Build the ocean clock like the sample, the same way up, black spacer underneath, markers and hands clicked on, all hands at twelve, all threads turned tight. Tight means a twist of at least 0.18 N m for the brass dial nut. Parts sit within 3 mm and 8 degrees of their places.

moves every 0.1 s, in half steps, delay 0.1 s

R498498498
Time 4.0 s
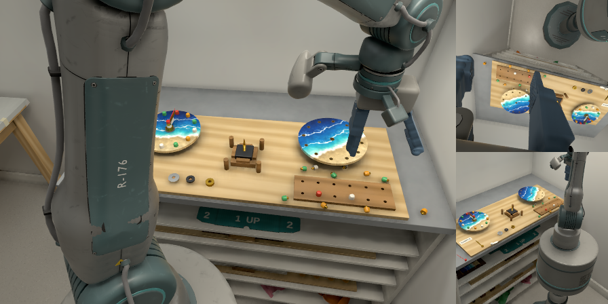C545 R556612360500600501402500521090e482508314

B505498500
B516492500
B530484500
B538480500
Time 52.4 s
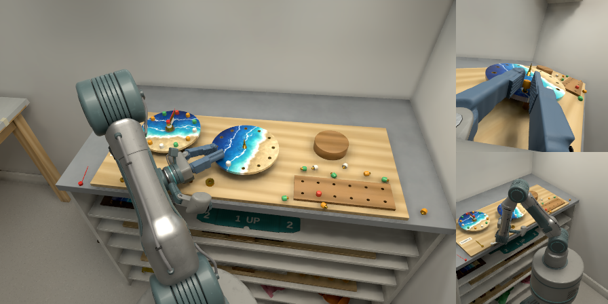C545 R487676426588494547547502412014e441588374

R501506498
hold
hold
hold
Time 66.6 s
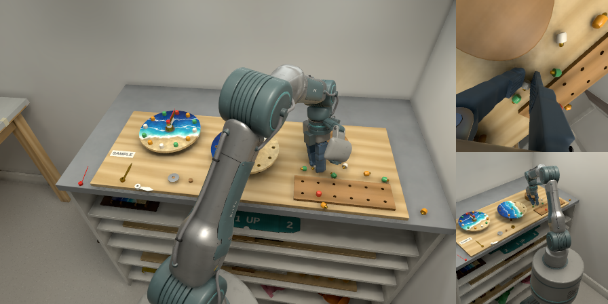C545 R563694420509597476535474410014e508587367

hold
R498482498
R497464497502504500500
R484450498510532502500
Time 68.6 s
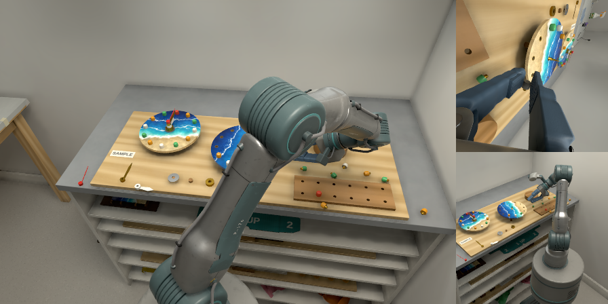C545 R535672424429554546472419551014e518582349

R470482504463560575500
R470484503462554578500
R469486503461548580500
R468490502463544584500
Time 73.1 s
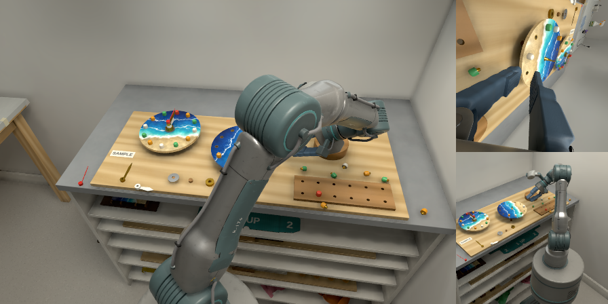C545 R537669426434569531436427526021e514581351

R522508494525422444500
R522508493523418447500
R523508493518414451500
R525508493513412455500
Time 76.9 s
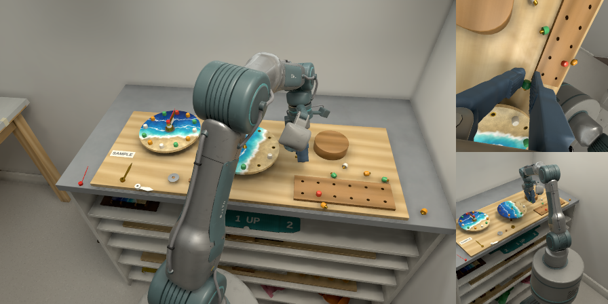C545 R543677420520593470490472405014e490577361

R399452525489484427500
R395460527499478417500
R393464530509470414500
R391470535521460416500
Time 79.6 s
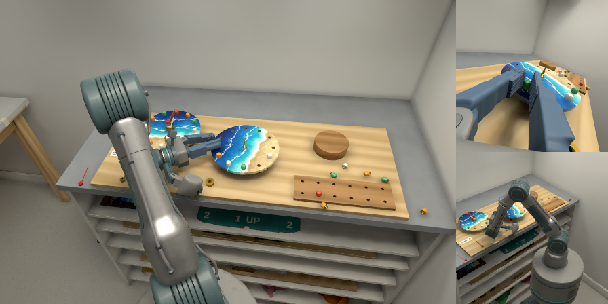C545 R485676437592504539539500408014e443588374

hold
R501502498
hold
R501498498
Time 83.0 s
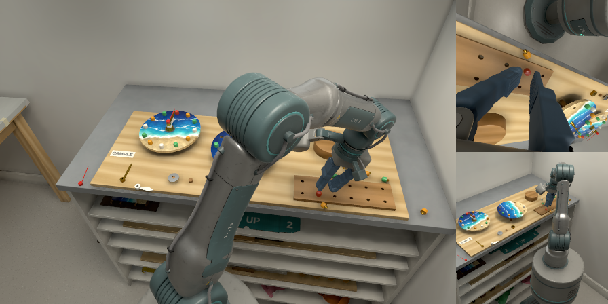C545 R557683394470595501405470503020e508576343

hold
hold
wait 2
R494496499
R492496500
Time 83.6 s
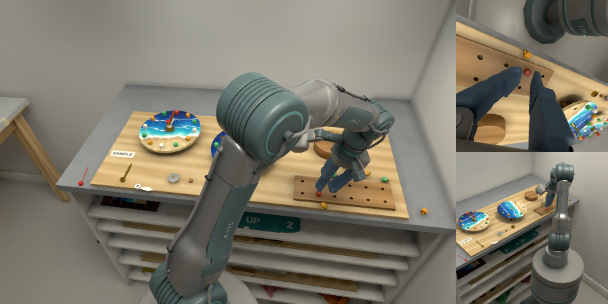C545 R557683394471596501405471503020e508575343

hold
hold
hold
R494510499
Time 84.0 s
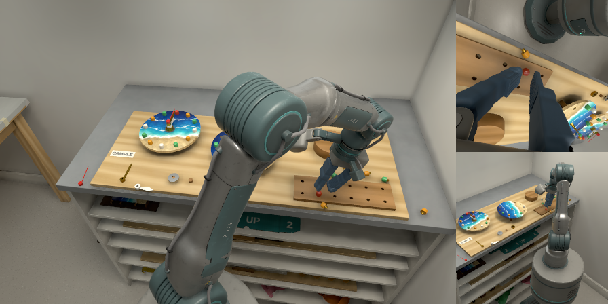C545 R556682394471596501404471503020e508575343

R490524500
R490530502
R492526502
R496524499
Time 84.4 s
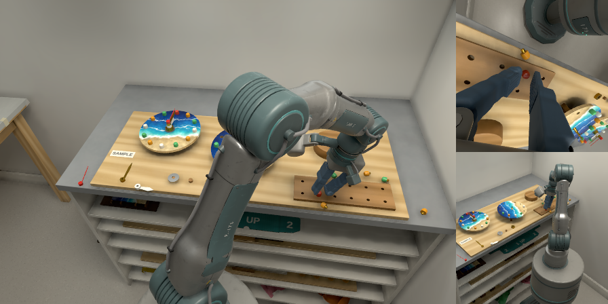C545 R555688395471596501405471503020e509576345

R498520498
R498510498
R498502498
R498502498500500500492
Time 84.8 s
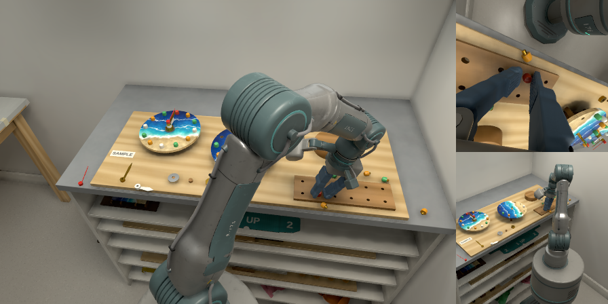C545 R555691395471596502404471504020e510577345

hold
hold
hold
hold
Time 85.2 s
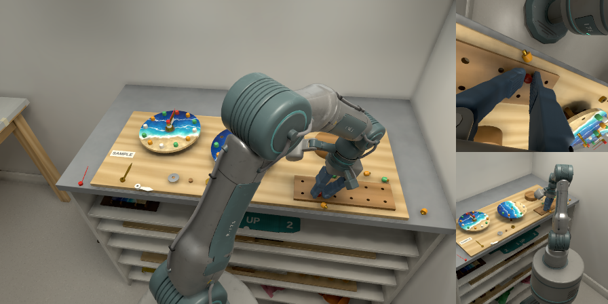C545 R555691395471596501404471504014e510577345

R496500499500500500497
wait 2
R498482498
R494462499500498498500
R482436510505484493500
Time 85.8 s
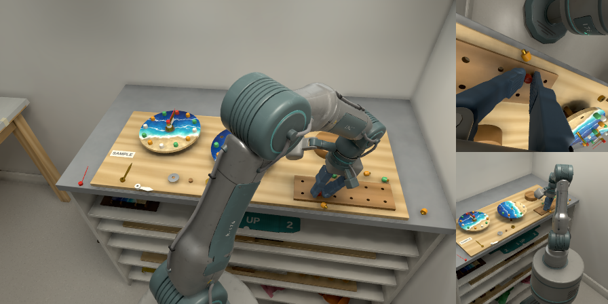C545 R554688395471596501404471503014e508576344

R466424525508468488500
R442428545508446487500
R423440557505430490500
R411454566503418492500
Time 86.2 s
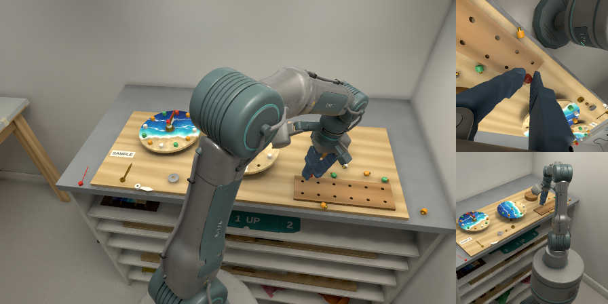C545 R543674404480598497408480467014e496571342

R409464568501410494500
R409472568498406495500
R408478569496404495500
R409484571493404496500
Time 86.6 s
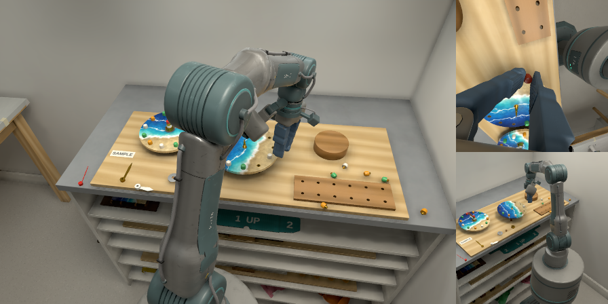C545 R524668419492599485450483415014e488571349

R408488570490404497500
R408492572488406499500
R407498573489410497500
R406508572488418497500
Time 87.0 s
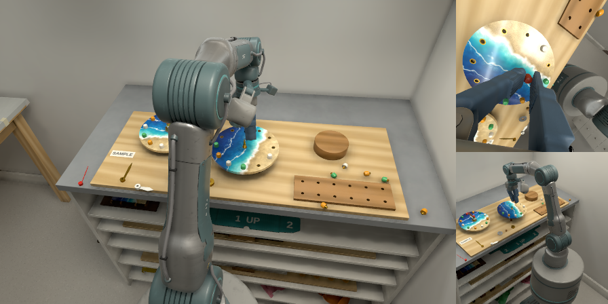C545 R504666435508597477516475404014e480575361

R410518569486428500500
R427532556486442500500
R449542539485458500500
R476540518491478501500
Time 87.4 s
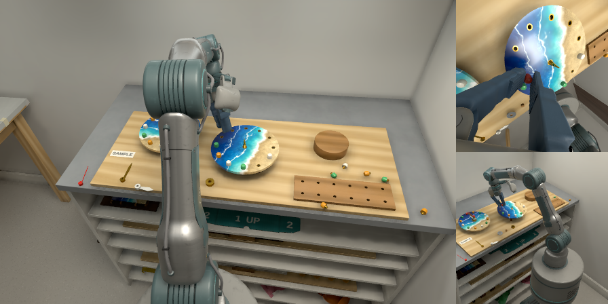C545 R488673447521594472555465424014e472583374

R493530506
R502512496
R502502496
hold
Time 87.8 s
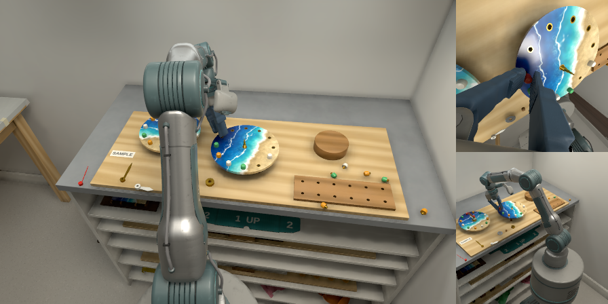C545 R487677448521593472558464426014e471584376

hold
hold
R502498496
R504498495
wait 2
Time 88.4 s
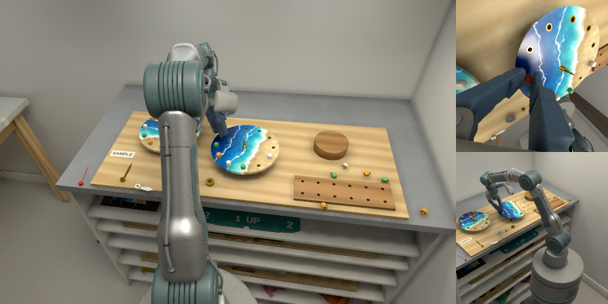C545 R487677448521594472557465426014e472584376

hold
R499502502
R496506503
R498508499
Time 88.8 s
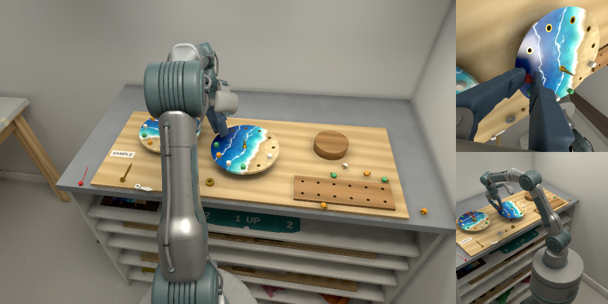C545 R487678448521594472557465426014e472585377

R500508496
R500506496
R499506497
hold
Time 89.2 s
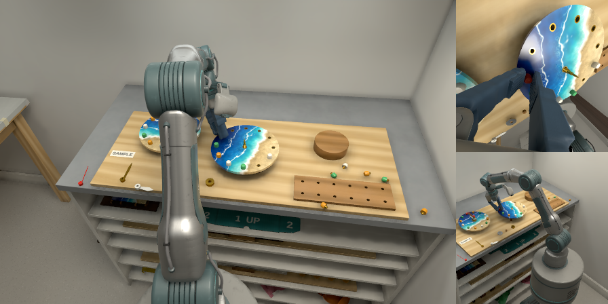C545 R487680448521594472557465426014e471585377

hold
hold
R507496508500514500500
R515498516501530498500
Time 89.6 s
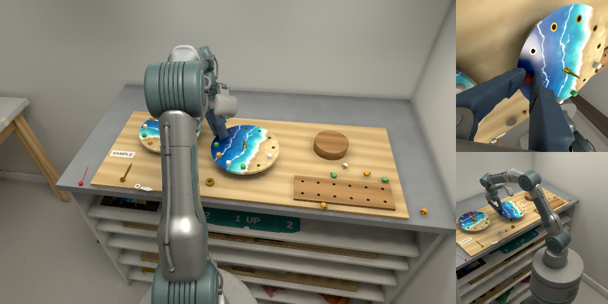C545 R487680449520593471554464424014e472586378

R523500523500544500500
R525498524502550501500
R529496522502552501500
R529496519500552500500
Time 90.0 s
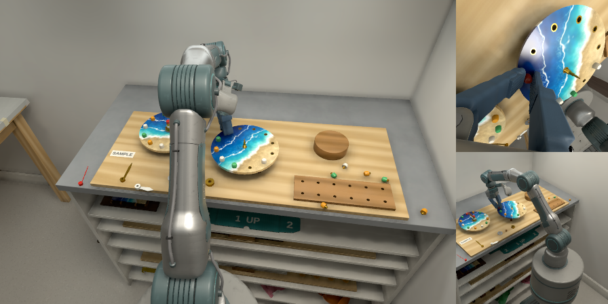C545 R492680454509594466525465410014e477592385

R533498516500552500500
R537500513502552500500
R536498509502552500500
R536498506500550500500
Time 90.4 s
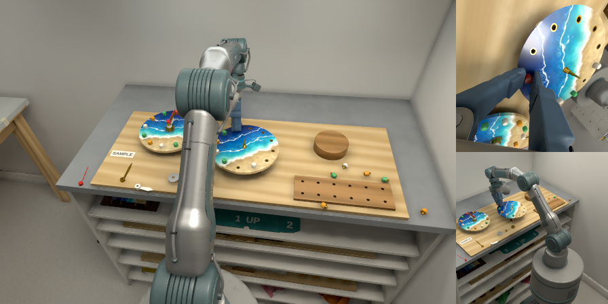C545 R500680457495594465488465407014e485597389

R537498502500550500500
R537498499502552499500
R536496495502552499500
R536496492502552499500
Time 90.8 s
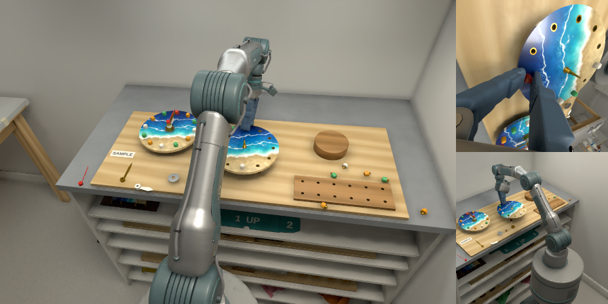C545 R508680457483594469454465419014e492598388

R535498488500552500500
R534498485500550500500
R533498480502550501500
R531496477503552499500
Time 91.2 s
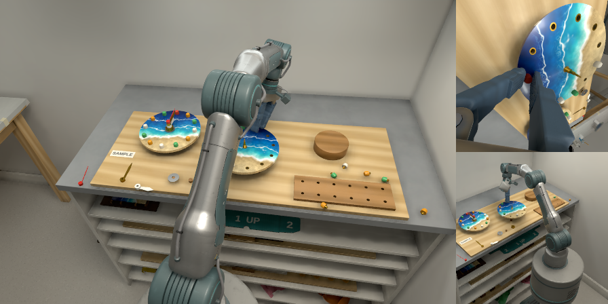C545 R515680455472593478427464442014e498595383

R529498474501552498500
R525498473501552498500
R523498471500550500500
R520498467500548500500
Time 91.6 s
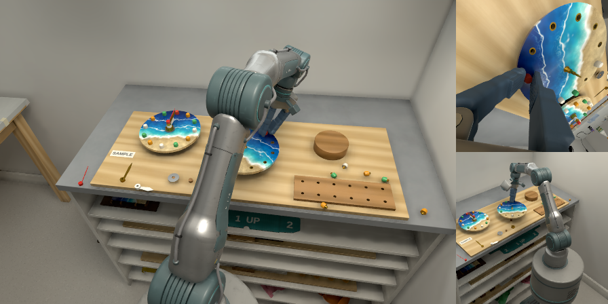C545 R521680449466594491410465474014e502589375

R514498473500540500500
R508498480500530500500
R503498488500516498500
hold
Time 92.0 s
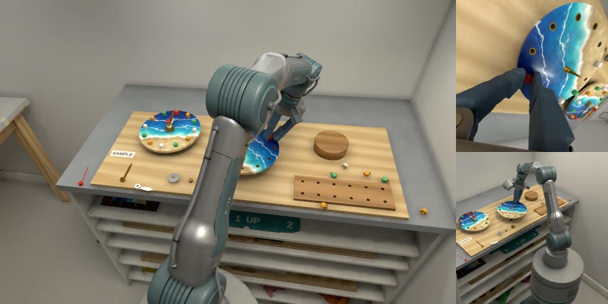C545 R524680445465594499407465496014e502585369

R498498498
hold
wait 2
R496498499
hold
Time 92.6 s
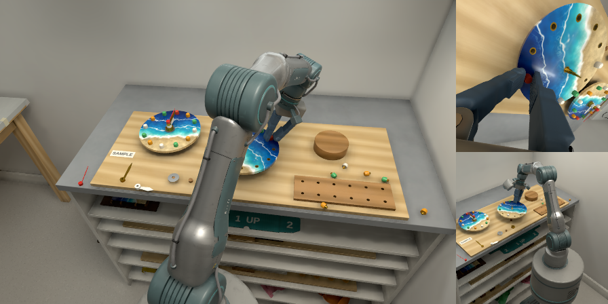C545 R524680445465594498406465496014e502585369

R496498499
hold
hold
R498498498500500500506
hold
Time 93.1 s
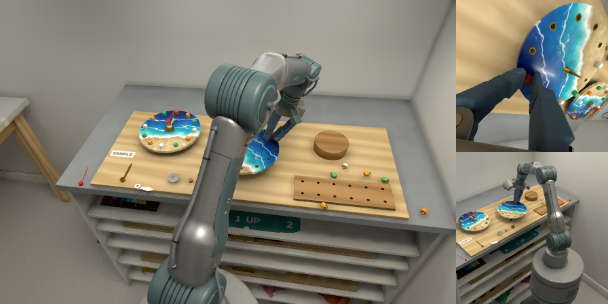C545 R523680445465594498406465496016e501585369

hold
hold
R498488498
R500470498502502500500
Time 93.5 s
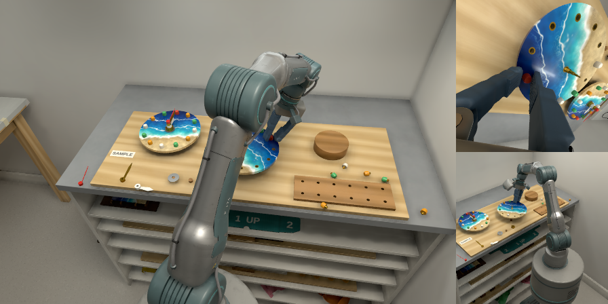C545 R523680445465594498406465496020e501585369

R521460489502516498505
R556462471501538494500
R589472456498560490500
R610484447495576491500
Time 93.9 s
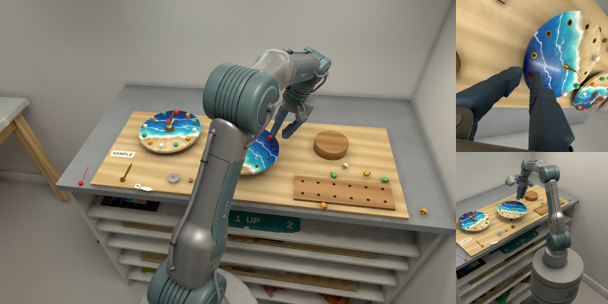C545 R534672440470595507407469520025e502581361

R620496444494586492497
R624502443495590491500
R624506442496592493500
R622510443498592493500
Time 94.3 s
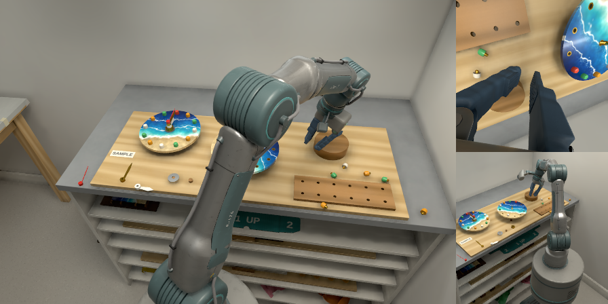C545 R561673428482596519438474574022e508579352

R622514444500590493500
R621518446500584494500
R611526451500572498500
R593536462502558500500
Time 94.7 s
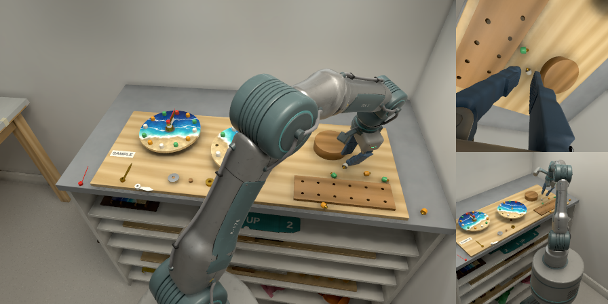C545 R587677416498597526492474596022e516581348

R563538478500538498500
R525532494500518498500
R503520503
R497508503
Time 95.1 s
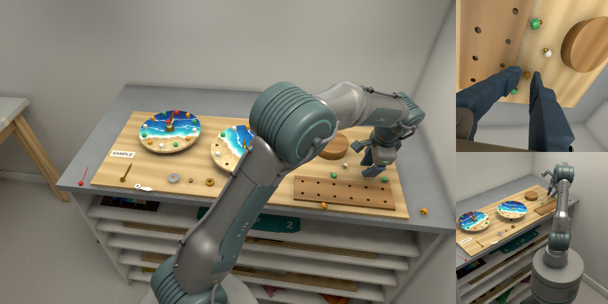C545 R595684414502597526510474596022e521584349

hold
hold
R499510504
R498524511500498500500
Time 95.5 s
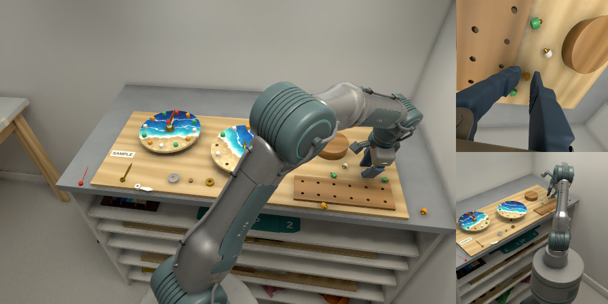C545 R595686415502597526509474596022e521584349

R497532513
R498530509
R497524505
R498520500
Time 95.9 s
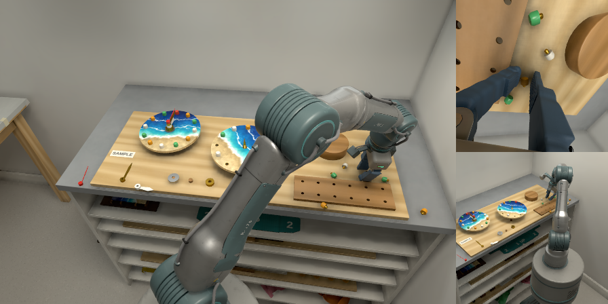C545 R595693417502597526509474596022e524587352

R498510499
R498504499
hold
R498504499500498500490
hold
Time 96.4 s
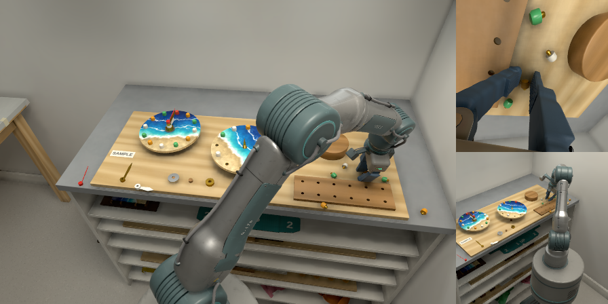C545 R595694417502597525509474596021e524587352

hold
R498500498502500500500
hold
hold
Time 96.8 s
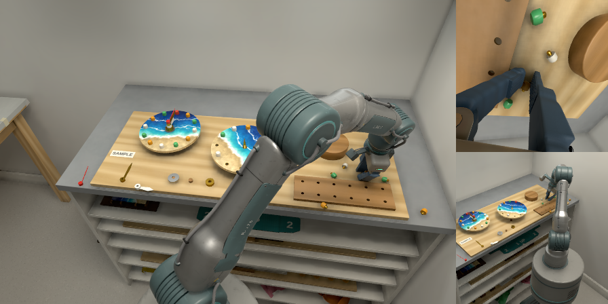C545 R595694417502597526508474596014e524587352

hold
hold
R498482498
R494464499502502502500
R467444508511506512500
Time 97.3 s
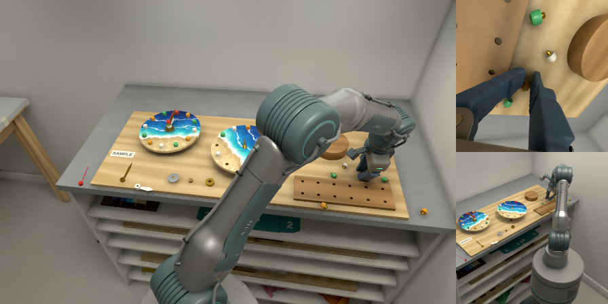C545 R595691417502596526509474596014e523586351

R432440516521514528500
R401442526533520545500
R382450532540524561500
R376454533544526573500
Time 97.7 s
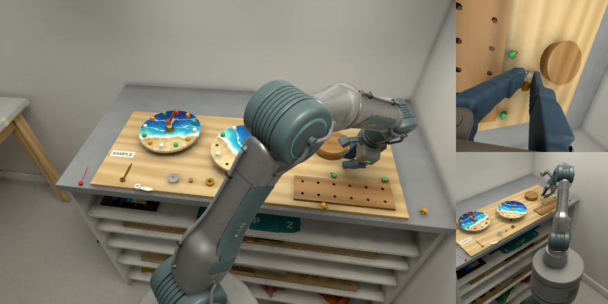C545 R576680422480586547531460586014e518581346

R375456535546530580500
R378458534546532584500
R381462534546532584500
R381466534543532582500
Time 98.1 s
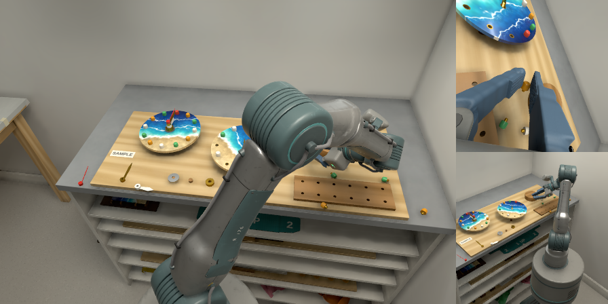C545 R551672430455545577572467561014e518580343

R383474532536532579500
R397492525526526566500
R422510518515518550500
R457522508509510527500
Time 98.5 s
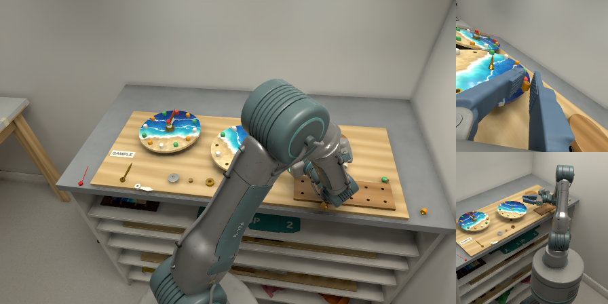C545 R530670436460507591592497540014e518583349

R484522501
R496512498
hold
R496500498
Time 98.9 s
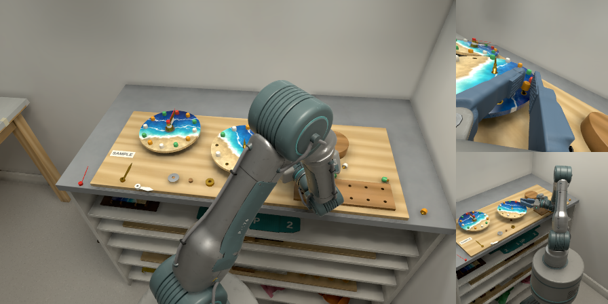C545 R528674436461504592592500539014e521585352

hold
hold
R499498497
R501502498
R500504500
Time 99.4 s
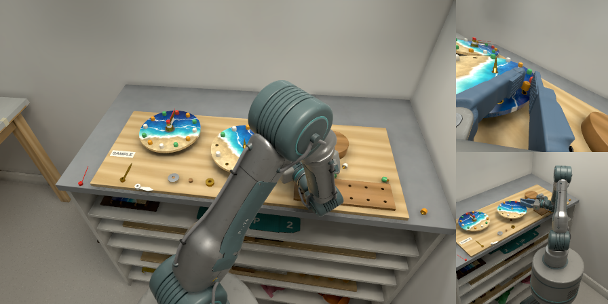C545 R528674436461504592592500539014e521585352

R497506501
R496506500
R496506498
hold
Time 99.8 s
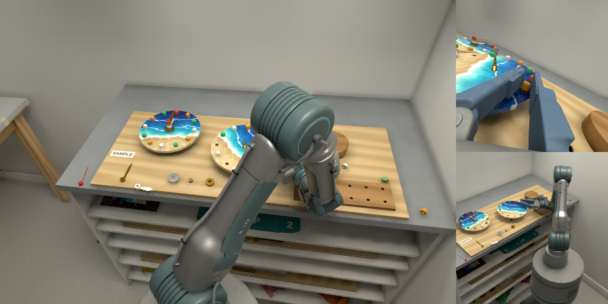C545 R529675436461504592592499539014e522586353

hold
R496502498
hold
hold
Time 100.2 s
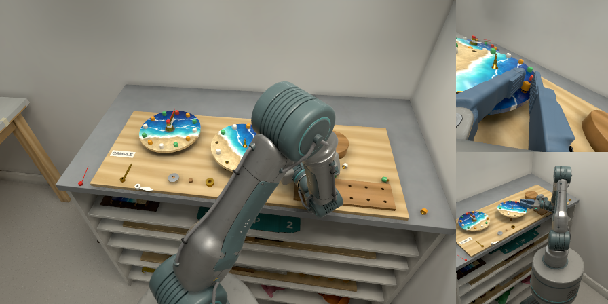C545 R529676436461504592592499539014e522587353

hold
R496494498
R496488498
R496488498
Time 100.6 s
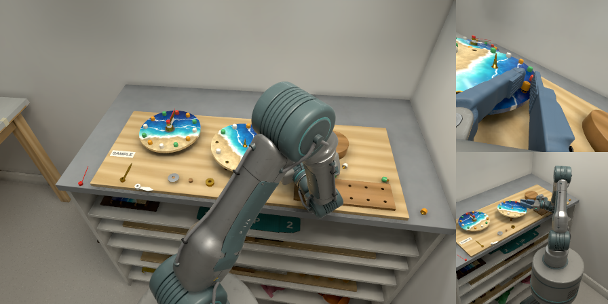C545 R529675436461504592592500539014e521586353

R499490497500500500500
hold
hold
hold
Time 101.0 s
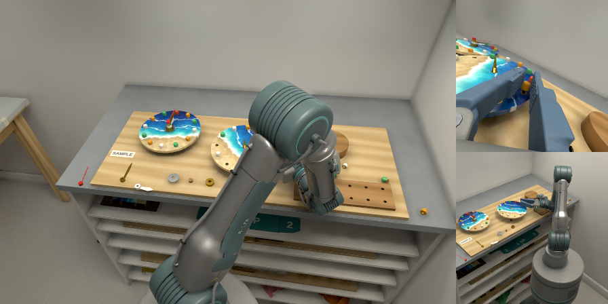C545 R529674436461504592592500539014e521585352

R496498500
R496500500
R496504498
R496506498
R496506498
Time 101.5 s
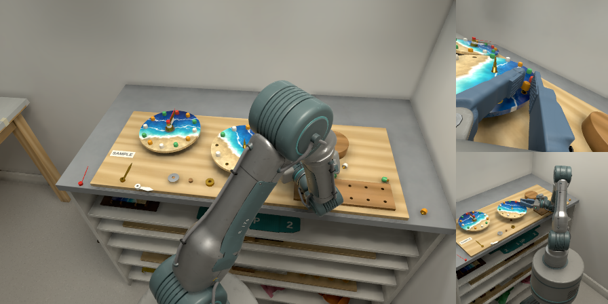C545 R528675436461504592592500539014e521586353

R496506498
hold
hold
hold
